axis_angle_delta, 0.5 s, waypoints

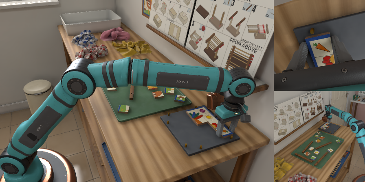R 746 -631 28, 0 0 -100, -96 28 0, 52. Camera 69 -945 646, 51 67 -55, 80 -61 0

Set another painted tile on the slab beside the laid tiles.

position: 0.0 0.8 2.1
